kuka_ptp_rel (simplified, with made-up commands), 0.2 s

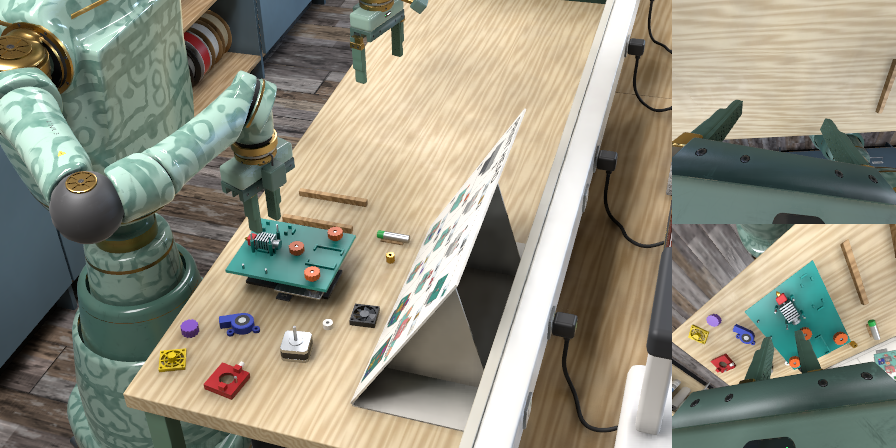R joints 84 45 -83 120 120 -114 -47, 402 -173 136, 0 0 -100, 36 93 0, 31. L joints 95 65 -92 113 121 -105 65, 432 317 151, 1 0 -100, -29 -96 0, 110. Torso joints 357. Base. Camera 973 -1252 1055, -31 73 -61, 94 34 -6

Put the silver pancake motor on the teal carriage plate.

R: PTP_REL {A1 0.74, A2 1.77, A3 -1.25, A4 -1.89, A5 -0.95, A6 2.09, A7 9.37}
R: GRIP(34.9)
